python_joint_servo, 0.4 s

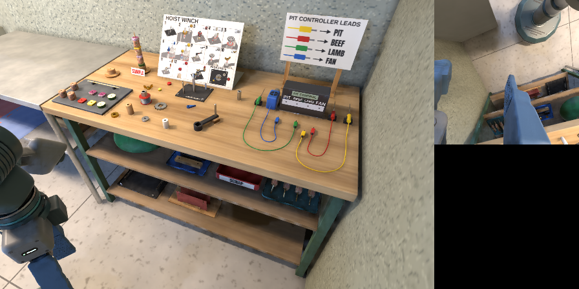R joints 29 27 110 0 43 -29, 473 -241 187, 0 0 -100, 0 100 0, 90. Torso joints 255. Base. Camera 621 -562 643, 36 64 -68, 86 -51 -2
arm.servo_j([0.498, 0.473, 1.922, 0.001, 0.746, -0.499])
arm.gripper.move(0.090)
torso.move(0.255)
base.move(0.000, 0.000, 0.000)

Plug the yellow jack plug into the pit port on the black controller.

arm.servo_j([0.498, 0.473, 1.923, 0.000, 0.747, -0.498])
base.move(0.099, 0.000, 0.000)
